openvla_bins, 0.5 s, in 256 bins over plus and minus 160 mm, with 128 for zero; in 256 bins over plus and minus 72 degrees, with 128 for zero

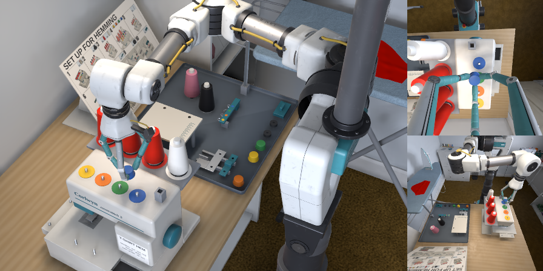R -186 83 1514, 2 69 73, -86 38 -33, 25, tips 0 -21 199, 16 9 199, -16 9 199. Base. Camera 2243, 0 -69 -72

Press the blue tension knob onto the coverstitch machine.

126 136 131 128 128 129 15 128 128 128 128 128 129 127 128 128 128 128 128
